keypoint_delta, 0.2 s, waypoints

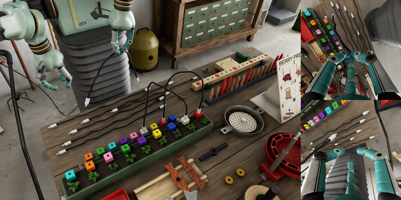R -323 514 614, 10 99 7, -91 6 42, 37, tips 0 -26 146, 23 13 147, -23 14 146. L -119 434 712, -18 98 -11, -58 -2 81, 0, tips 0 9 148, 5 -4 148, -5 -2 146. Base. Camera 802, 0 70 72, 100 0 0

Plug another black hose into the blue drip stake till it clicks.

R500500500496501502504500498t500500500i500500500m500500500 L500500500478499531522500469t500470479i468520468m530517471 B500500500
